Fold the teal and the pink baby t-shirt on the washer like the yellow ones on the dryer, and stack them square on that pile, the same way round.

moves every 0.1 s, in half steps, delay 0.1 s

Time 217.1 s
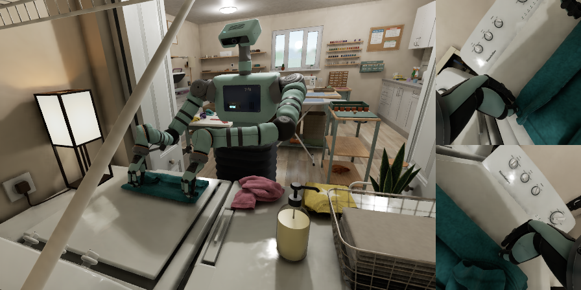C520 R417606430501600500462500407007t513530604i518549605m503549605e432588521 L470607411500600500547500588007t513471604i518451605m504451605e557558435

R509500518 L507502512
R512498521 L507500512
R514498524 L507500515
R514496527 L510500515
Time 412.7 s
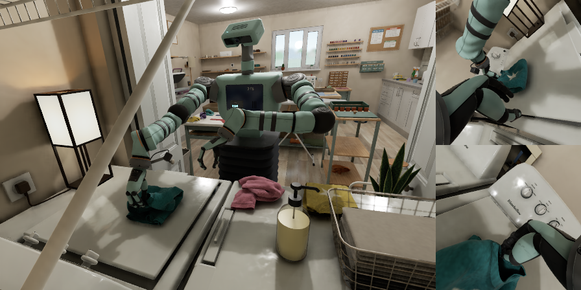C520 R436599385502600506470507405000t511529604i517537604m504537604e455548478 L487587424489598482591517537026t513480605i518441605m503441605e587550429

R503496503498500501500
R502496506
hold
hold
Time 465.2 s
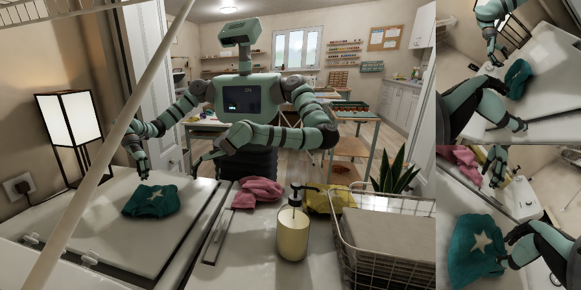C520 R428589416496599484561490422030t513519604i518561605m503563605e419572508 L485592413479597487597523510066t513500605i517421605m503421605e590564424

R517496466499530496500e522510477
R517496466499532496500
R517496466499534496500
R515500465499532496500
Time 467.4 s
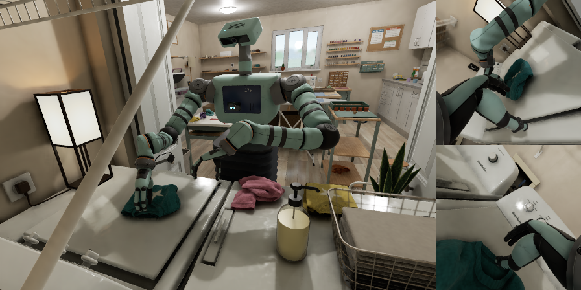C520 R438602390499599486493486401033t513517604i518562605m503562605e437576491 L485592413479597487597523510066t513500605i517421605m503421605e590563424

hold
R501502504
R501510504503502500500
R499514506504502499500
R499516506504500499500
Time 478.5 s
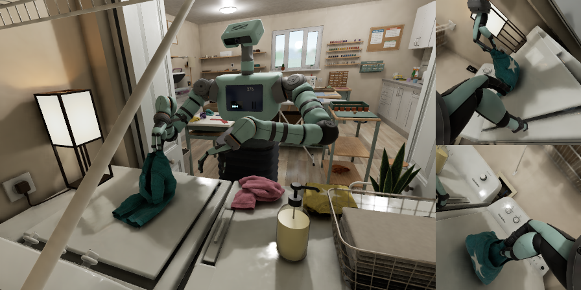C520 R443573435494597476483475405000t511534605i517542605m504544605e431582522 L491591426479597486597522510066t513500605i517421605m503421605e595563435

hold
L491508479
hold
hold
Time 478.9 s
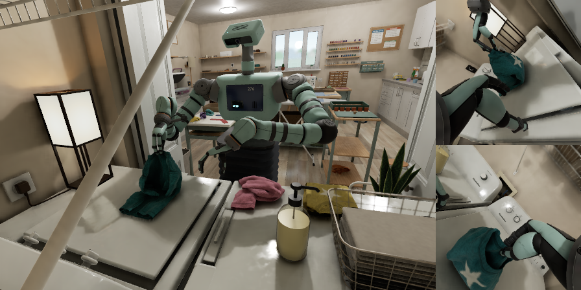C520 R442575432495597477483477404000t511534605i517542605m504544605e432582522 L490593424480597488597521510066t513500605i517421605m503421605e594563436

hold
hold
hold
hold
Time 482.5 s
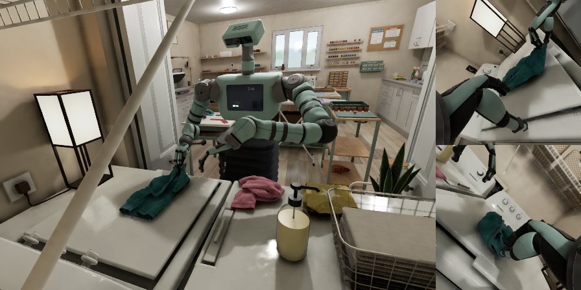C520 R451605464485588456471453417000t511534605i517542605m504544605e449598572 L490592426480597487597522510066t513500605i517421605m503421605e594563436

hold
R503502503
R503506503
R503508503
R503508503
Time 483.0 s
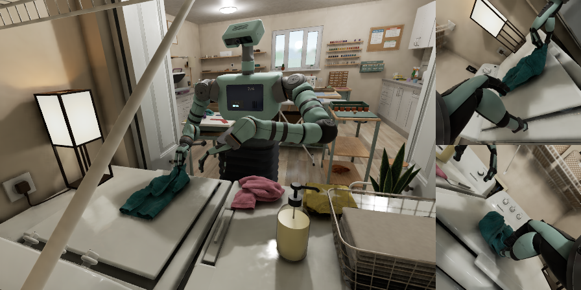C520 R452606464485588456471453417000t511534605i517542605m504544605e450598573 L490592425480597487597522510066t513500605i517421605m503421605e594563436

R501508504
R501506504
R503502503
hold
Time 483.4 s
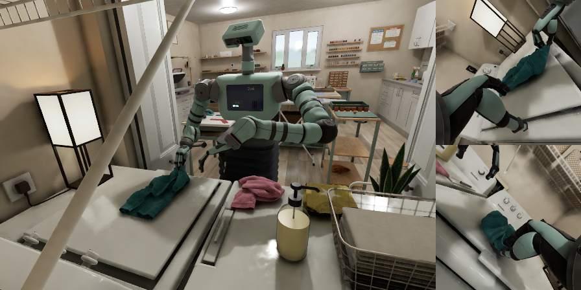C520 R452608465485588456471453417000t511534605i517542605m504544605e450598574 L490592425480597487597522510066t513500605i517421605m503421605e594563436

R501498502
hold
Ri499485493
Rt503516493i500493496m500497497
Rt502497498i501509500m499509499
Rt501484500i500519501m499516500
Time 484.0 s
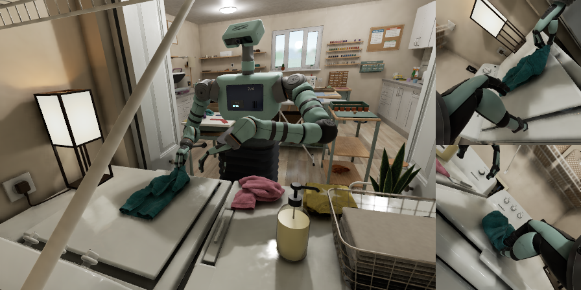C520 R452609465485588456471453417000t512534604i518542605m504545605e450598574 L490592425480597487597522510066t513500605i517421605m503421605e594563436

Rt502480500i500520500m499518500
Rm500511501
Rt500493500
Ri500501500
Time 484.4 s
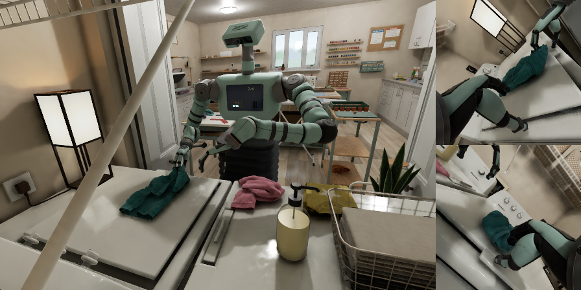C520 R452609465485588456471453417033t513517604i518562605m503562605e450598574 L490592425480597487597522510066t513500605i517421605m503421605e594563436

hold
R503496503
R502496506t500501500
R502496506
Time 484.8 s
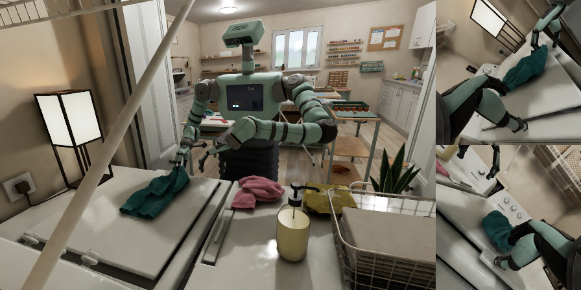C520 R452609465485588456471453417034t513516604i518562605m503562606e451598574 L490592425480597487597522510066t513500605i517421605m503421605e594563436

R502494506
R502494506
R502496506
R502496506
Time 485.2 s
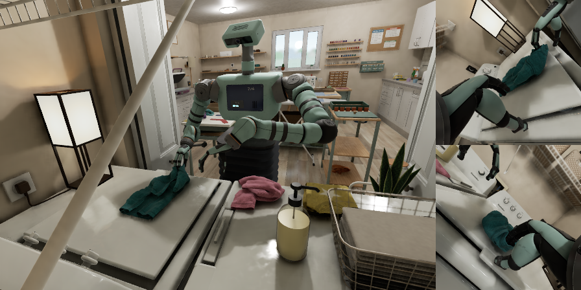C520 R452608466485588456471453417033t513516604i518562605m503562606e451597575 L490592425480597487597522510066t513500605i517421605m503421605e594563436

R502496506
hold
hold
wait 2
R503488503503500497500
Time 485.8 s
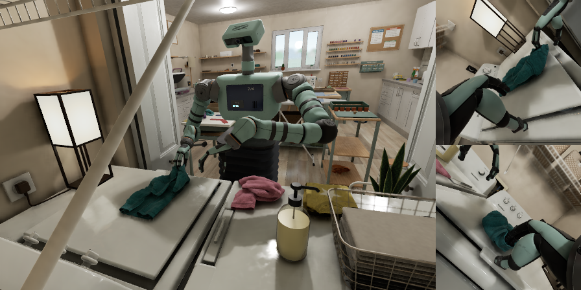C520 R452608467485588456471453417033t513516604i518562605m503563606e451597576 L490592425480597487597522510066t513500605i517421605m503421605e594563436

R504478505506498498500
R504470505510498500500e475494482
R504466505512498498500e474494474
R501464504513496497500e479498468
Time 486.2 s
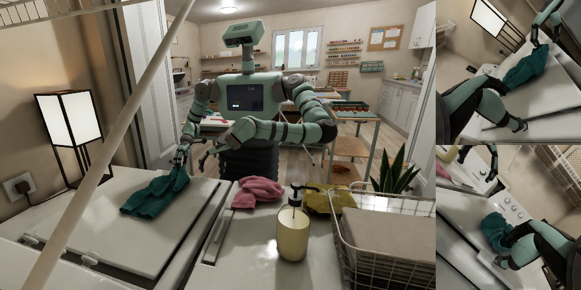C520 R453604467487590460471457414033t513516604i518562605m503563606e448596574 L490592425480597487597522510066t513500605i517421605m503421605e594563436

R500462503515496496500e479500461
R500460497515494496500
R498460494516494497500
R492462491517494496500
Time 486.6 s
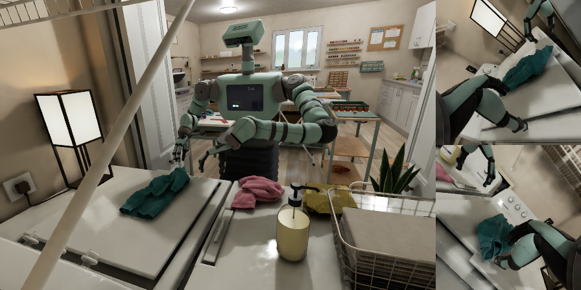C520 R452597468491595469473467409033t513516604i518562605m503563606e443596566 L490592425480597487597522510066t513500605i517421605m503421605e594563436

R492466486517494496500
R492468486515494496500
R490472485513494497500
R490478485512496498500
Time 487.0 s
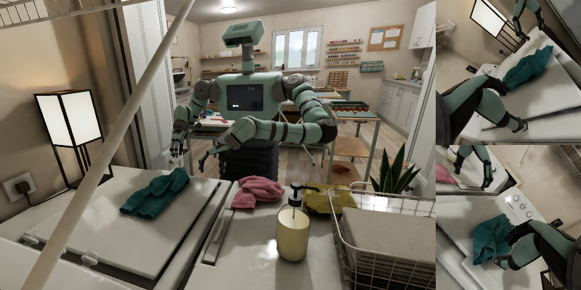C520 R450590465494598481476480405033t513516604i518562605m503563606e437593553 L490592425480597487597522510066t513500605i517421605m503421605e594563436

R491482489507496499500
R498488494504498499500
hold
hold
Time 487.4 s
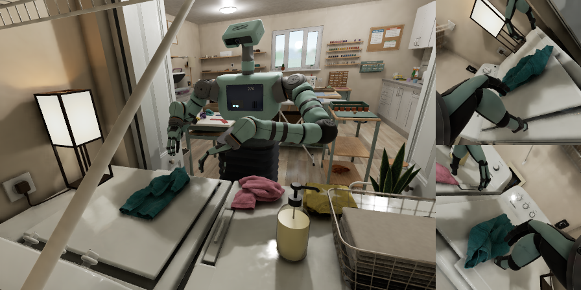C520 R449587462496599487479486403033t513516604i518562605m503563606e433590546 L490592425480597487597522510066t513500605i517421605m503421605e595563436

hold
hold
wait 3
R503498503 B501502495
B503509481
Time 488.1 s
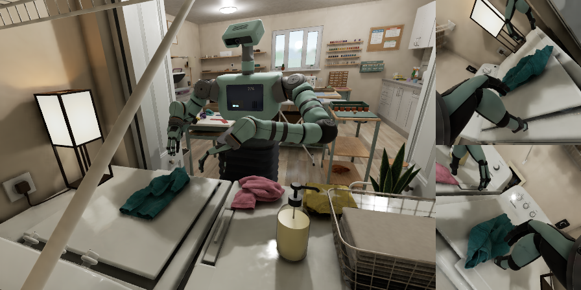C520 R449587463496599487479486403033t513516604i518562605m503563606e433590546 L490592425480597487597522510066t513500605i517421605m503421605e595563436

B507517463
B510522450
B511524446
B510523450
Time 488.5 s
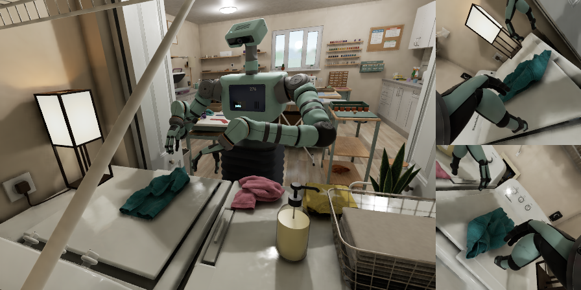C520 R446587468494599488467486406033t513516604i518562605m503563606e439590551 L483592426478597489598522498066t513500605i517421605m503421605e589563426

B508518461
B504509479
hold
hold
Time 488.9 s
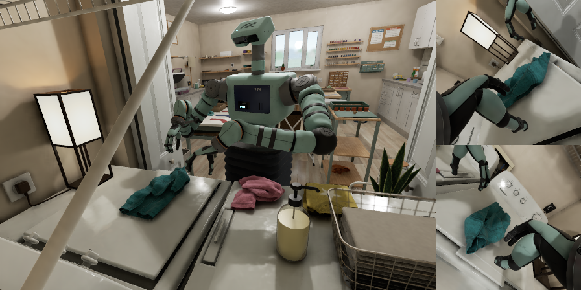C520 R446587471493599489458487410033t513516604i518562605m503563606e448590557 L478592426477597492597522489066t513500605i517421605m503421605e582563414

hold
hold
hold
hold
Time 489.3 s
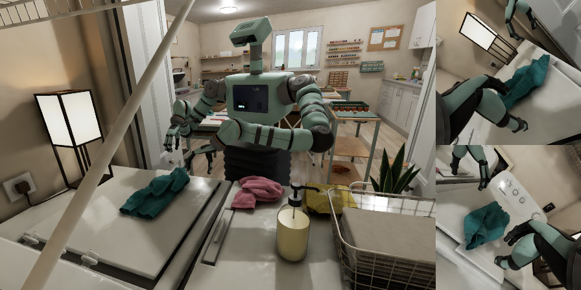C520 R445587473493599488459486410033t513516604i518562605m503563606e447590557 L477592427477597492597522489066t513500605i517421605m503421605e582563415

hold
hold
hold
R497496495500494500500t500499500i500501500m500501500 L496496502501498498500i500502500m500501500
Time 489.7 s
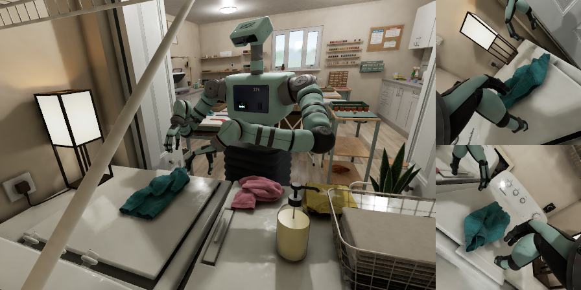C520 R445587472493599488459486410033t513516604i518562605m503563606e447590557 L478592427477597492597522489066t513500605i517421605m503421605e582563414

R493496487500488503500t500495500i500506500m500505500 L490498500503494497500t500494500i500506500m500507500
R488498480500484503500 L484498497503492497500t500489500i500506500m500511500
R485498477502480501500t500496500i500504500 L481498498503490497500i500506500m500505500
R483496476500476503500 L478498498504490495500t500497500i500506500m500505500
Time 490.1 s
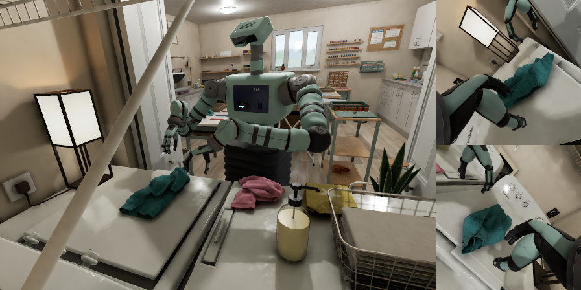C520 R443587468493599488468487406042t513513604i518567605m503567606e446589556 L475592426480598492598520494052t513493605i517427605m503429605e579563415

R480496474500474503500 L476498501504488495500t500502500i500501500m500501500
R480496471502472504500 L474498500504486495500t500495499i500505500m500504499
R480496468502472504500 L474498497504486495500t500499500i500502500m500501500
R480496468500472503500 L474498497504488495500t500495500i500505500m500503500
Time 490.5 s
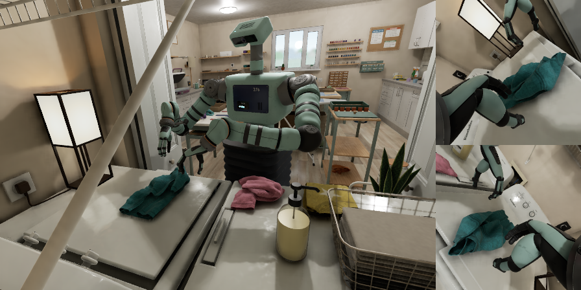C520 R438587462493599488488488401043t513512604i518567605m503567606e442585553 L469592426484599494599516504045t513489604i517432605m503432605e572562416

R480496468500470503500e491488470 L474498497505488494500t500501500i501500500m500500501
R478496470502472504500 L474496497505486494500i500499500
R481496472501474506500 L476498498504488495500t500501500m500499500
R485496475499476504500 L480498499503490497500i500499500
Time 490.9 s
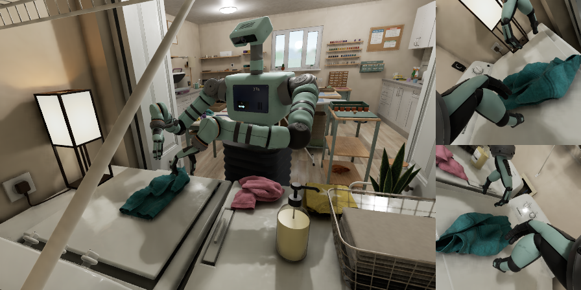C520 R433587455493599488510489401043t513512604i518567605m503567606e439582547 L463593425490599496598511514044t513489604i518433605m503433606e564560418

R486496476500478503500 L483498499503490497500
R488496480500482503500 L486496499501492496500
R491496485500486503500 L490496500503494497500
R496496492 L496498502501496498500
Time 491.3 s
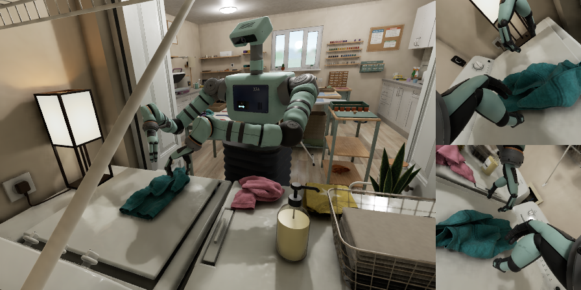C520 R429587450493599487525489404043t513512604i518567605m503567606e437579541 L459593425493600498598507521044t513489605i518432605m503432605e558558420

R503496497500498500500
R504496501
hold
L503496500
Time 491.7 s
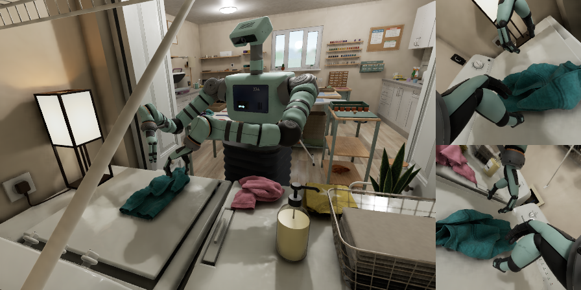C520 R429587449494599487528490404043t513512604i518567605m503567606e436578540 L458593425494600498597507522044t513489605i518432605m503432605e557558421

hold
L502498501t500497500i500502500m500501500
L499502502500504500500t500490499i500506500m500503499
L496506502500506500500t500497500i500502500m500501500
L495508503501508498500t500501500m500501500
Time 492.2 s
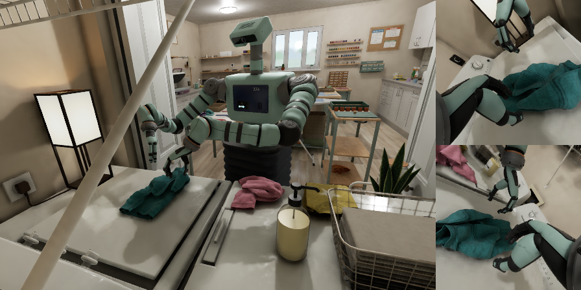C520 R429587449494599487527490404043t513512604i518567605m503567606e436578540 L457594425494600498598506520036t513484604i518436605m504434605e556558421

L494514501501508498500
L494520501501510498500
L496524502500510497500
L499526502500508497500
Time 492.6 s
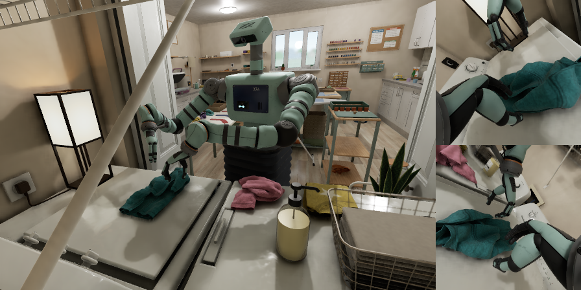C520 R429587449493599487527490404043t513512604i518567605m503567606e436578540 L456598425496600499599504513039t513486604i518435605m504434605e555559423

L502530501500506500500
L502532501
L502530501500500500500
L502526501
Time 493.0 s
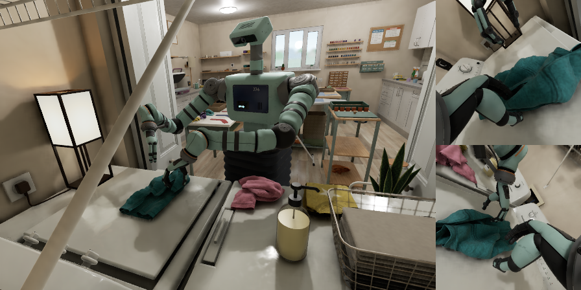C520 R429587449493599487527490404043t513512604i518567605m503567606e436578540 L455605425496600499599504510039t513486604i518435605m504434605e554562425

L503518503
hold
hold
hold
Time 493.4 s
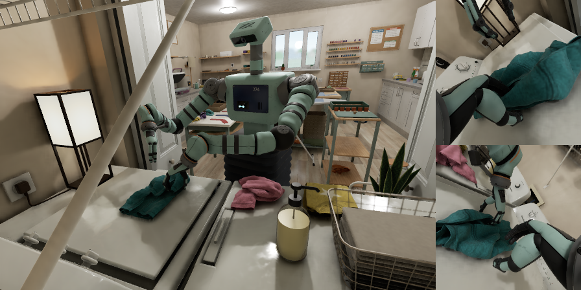C520 R429587449494599487527490404043t513512604i518567605m503567606e436578540 L455609425496600499599504510039t513486604i518435605m504434605e553564426

hold
hold
L504496498
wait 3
Lt500495500i500505500m500505500
hold
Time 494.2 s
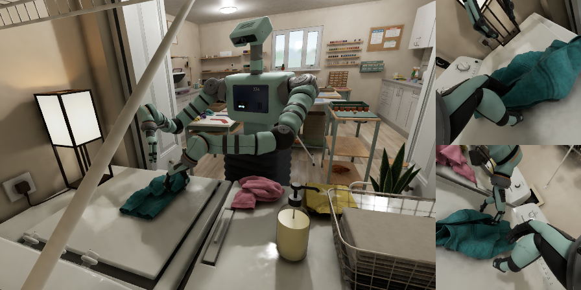C520 R429587449494599487527490404043t513512604i518567605m503567606e436578540 L455609425496600499599504510039t513486604i518435605m504435605e553563426

Lm500505500
Lt500496500i500504500m500505500
Lt500496500i500504500m500505500
Lt500496500i500504500m500505500
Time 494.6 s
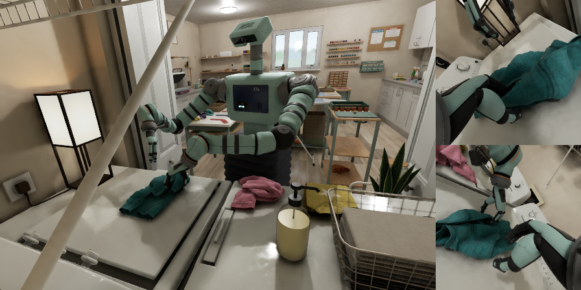C520 R429587449494599487527490404043t513512604i518567605m503567606e436578540 L455609425496600499599504510027t513481604i518441605m504441605e553563426

Lt500496500i500504500m500505500
Lt500496500i500504500m500505500
Lt500496500i500504500m500505500
Lt500496500i500504500m500505500
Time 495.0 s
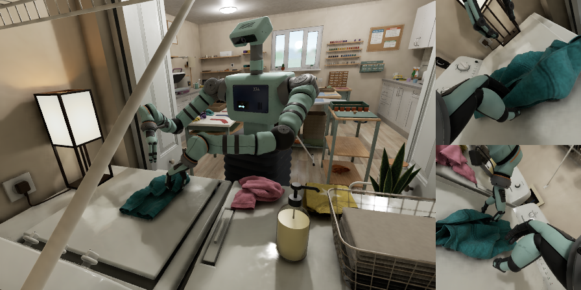C520 R429587449494599487527490404043t513512604i518567605m503567606e436578540 L455609425496600499599504510017t513476605i518446605m504448605e553563426

Lt500495500i500505500m500505500
Lt500495500i500505500m500505500
Lt500495500i500505500m500505500
Lt500495500i500505500m500505500
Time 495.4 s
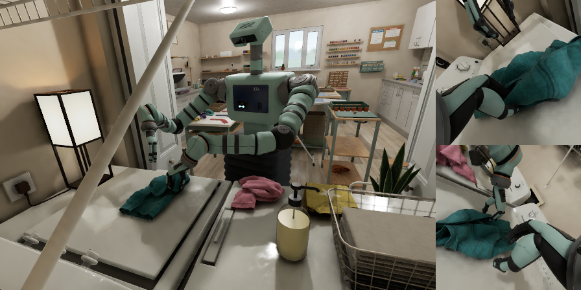C520 R429587449494599487527490404043t513512604i518567605m503567606e436578540 L455609425496600499599504510006t513471605i518451605m504454605e553563426

Lt499495500i500505500m500505500
Lt499495500i500505500m500506500
Lt500494500i500506499
Lt500493499i500507498m500505499
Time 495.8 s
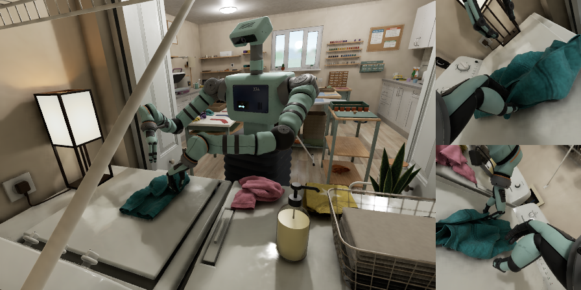C520 R429587449494599487527490404043t513512604i518567605m503567606e436578540 L455609425496600499599504510000t513469606i518455606m503458607e553563426

Lt501487496i499508497m500506497
Lt502478491i498513494m501509495
Lt503471487i497518492m501511494
hold
hold
